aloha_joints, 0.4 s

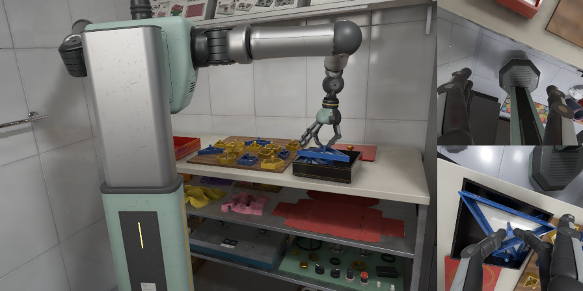R joints 88 101 -103 101 -76 4 -3, 302 -587 130, -1 11 -99, -3 99 11, 10, tips 0 -15 145, 23 90 139, 0 13 146, -23 89 139. L joints 113 28 -127 132 -58 -1 -85, 371 135 166, 0 0 -100, -4 -100 0, 126, tips 0 76 145, 23 -74 147, 0 -74 147, -23 -74 147. Torso joints 784. Base. Camera -952 -376 495, 95 16 -27, 14 -99 -7
[1.974, 0.488, -2.214, 2.307, -1.007, -0.021, -1.485, 1.00, 0.000, 0.076, 0.145, 0.023, -0.074, 0.147, 0.000, -0.074, 0.147, -0.023, -0.074, 0.147, 1.541, 1.771, -1.802, 1.763, -1.319, 0.066, -0.046, 0.08, 0.000, -0.015, 0.145, 0.023, 0.090, 0.139, 0.000, 0.013, 0.146, -0.023, 0.089, 0.139, 0.784, 0.000, 0.000, 0.000]

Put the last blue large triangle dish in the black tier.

[1.974, 0.488, -2.214, 2.308, -1.008, -0.022, -1.485, 1.00, 0.000, 0.076, 0.145, 0.023, -0.074, 0.147, 0.000, -0.074, 0.147, -0.023, -0.074, 0.147, 1.523, 1.792, -1.818, 1.801, -1.294, 0.061, -0.058, 0.00, 0.000, -0.011, 0.143, 0.023, 0.094, 0.135, 0.000, 0.007, 0.144, -0.023, 0.089, 0.139, 0.784, 0.000, 0.000, -0.001]
